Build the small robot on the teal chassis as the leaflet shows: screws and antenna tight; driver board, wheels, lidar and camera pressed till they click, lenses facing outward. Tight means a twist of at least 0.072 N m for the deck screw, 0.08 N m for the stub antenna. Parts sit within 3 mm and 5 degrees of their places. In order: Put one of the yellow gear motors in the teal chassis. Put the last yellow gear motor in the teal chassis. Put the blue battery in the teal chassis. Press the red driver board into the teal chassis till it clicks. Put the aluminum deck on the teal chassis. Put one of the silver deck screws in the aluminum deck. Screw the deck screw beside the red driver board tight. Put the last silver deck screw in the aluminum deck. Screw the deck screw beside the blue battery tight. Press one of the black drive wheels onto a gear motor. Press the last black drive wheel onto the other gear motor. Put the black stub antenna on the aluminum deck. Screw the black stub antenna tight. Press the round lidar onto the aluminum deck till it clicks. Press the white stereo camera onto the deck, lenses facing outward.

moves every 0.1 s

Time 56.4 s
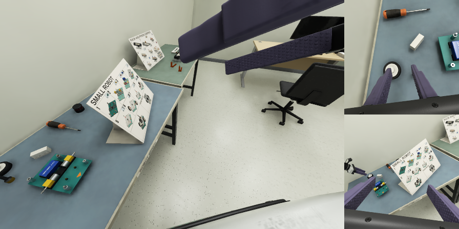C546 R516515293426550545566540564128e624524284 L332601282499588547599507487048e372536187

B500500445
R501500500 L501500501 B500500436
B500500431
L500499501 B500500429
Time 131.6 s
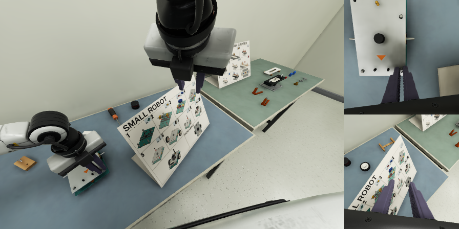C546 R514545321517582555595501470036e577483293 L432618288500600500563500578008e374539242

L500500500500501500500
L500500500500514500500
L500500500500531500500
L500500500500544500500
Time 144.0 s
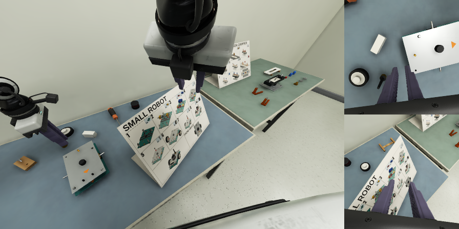C546 R514544321517582555595501470036e577483293 L387607311501600500559499420017e373532238

L461501503501456501500e498498497
L460501501501455501500e499496498
L460501500500455501500e499500498
L460502497500456501500e499504498
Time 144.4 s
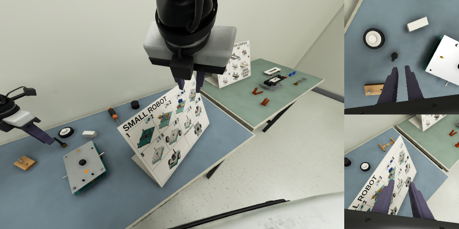C546 R514544321517582555595500470036e577483293 L369608312500600500597500476017e372532237

L458503494500456501500e499502497
L456505491500456501500e499503498
L454506488501456500500e498502497
L454508484501457501500
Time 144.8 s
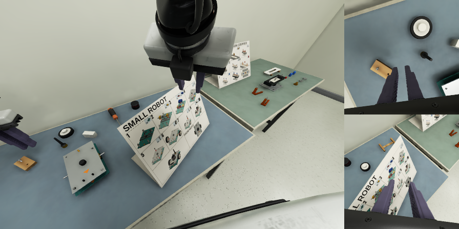C546 R514545321517582555595501470036e577483293 L350610307501600500591499542017e372533236

L456512480500462501500
L462515480500470501500
L474518484500483501500
L485517490500494501500
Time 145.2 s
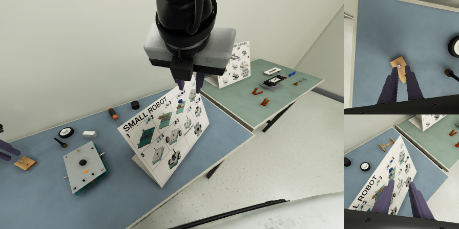C546 R514545321517582555595501470036e577483293 L333618298500600500563500578017e372536235

L493510496
hold
hold
L500499500500500500500
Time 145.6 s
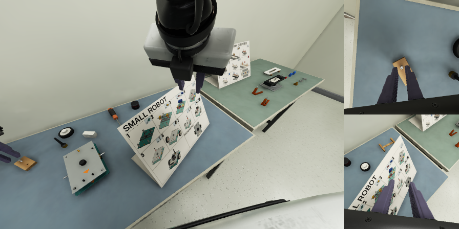C546 R514545321517582555595501470036e577483293 L332619298499600500563500578017e372538235

hold
Re501506498 L500502500500500500509e500506499
L501506501
L501508500
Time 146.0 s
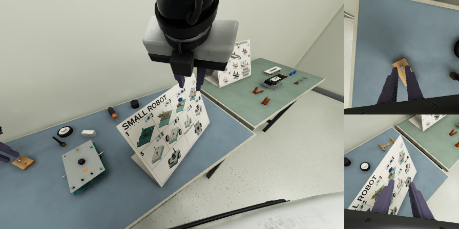C546 R514543321517582555595500470036e578483293 L333618298499600500563500578017e372537234

L500511500
L500513500
L500511501
L500508500
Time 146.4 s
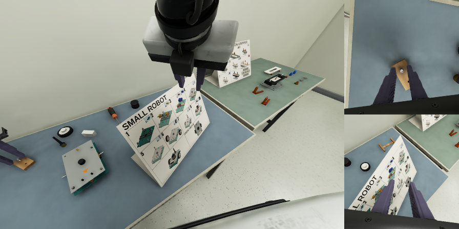C546 R514543321517582555595501470036e578483293 L332623298500600500563500578026e372539236

L500504500
hold
hold
L500500500500500499473
hold
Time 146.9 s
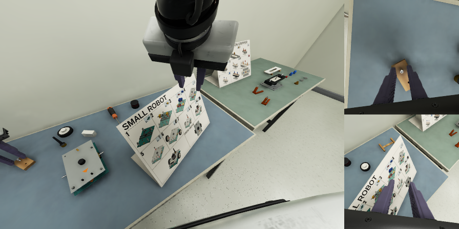C546 R514543321517582555595501470036e578483293 L332624298500600500563500578026e372540236

hold
hold
hold
hold
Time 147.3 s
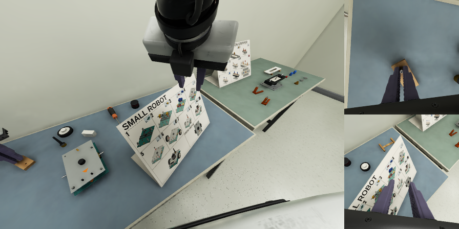C546 R514543321517582555595501470036e578483293 L332624298500600500563500578008e372540236

hold
hold
L500498500
L500490500
L503480500500499500500
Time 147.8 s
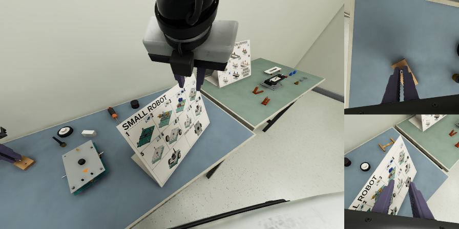C546 R514543321517582555595500470036e578483293 L333621298500600500563500578007e372539236

L512472500500496500500
L523469500500494500500
L537472501499492500500
L547477501499491500500
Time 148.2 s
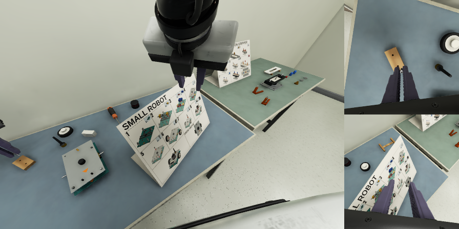C546 R514543321517582555595500470036e578483293 L345609299499600500554500584007e370534228

L551482501499490499500
L553486500500489499500
L554489501500489499500
L555492501499489498500e501494502
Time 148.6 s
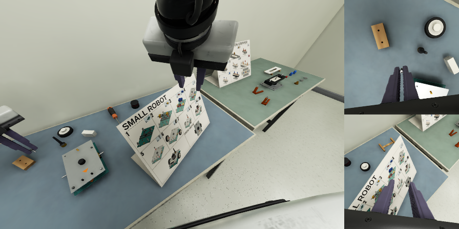C546 R514543321517582555595500470036e577483293 L368602299499600501540500592007e369532224

L555498501499490498500
L551505502500492499500
L537515501500494499500
L521521500
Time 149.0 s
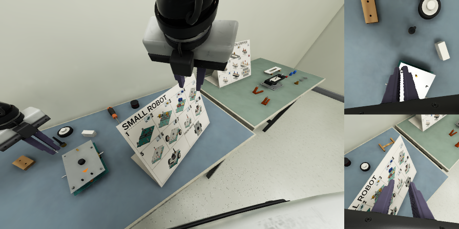C546 R514543321517582555595500470036e577483293 L386605300499600500530500595007e369531227

L509518500500499499500
L502512500
L500507500
L499505500
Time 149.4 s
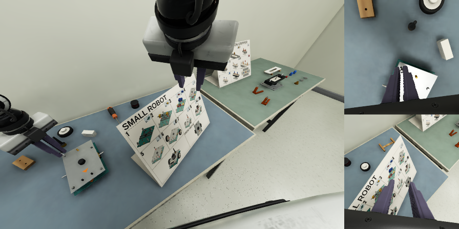C546 R514543321517582555595501470036e578483293 L388611300500600500529500596007e370533228

hold
hold
hold
L501500500499500500500
L501501499498500501500
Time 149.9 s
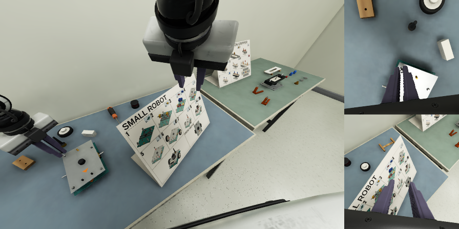C546 R514543321517582555595501470036e578483293 L388611300500600500529500596007e370533228

L500503499
L500503499
L500504500
L500505500
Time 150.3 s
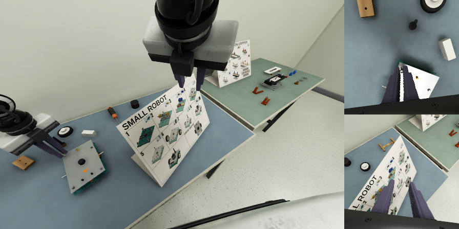C546 R514543321517582555595501470036e578483293 L388613300499600499529502596007e370533229

L500505500
L500504500
L500505500
L500507500
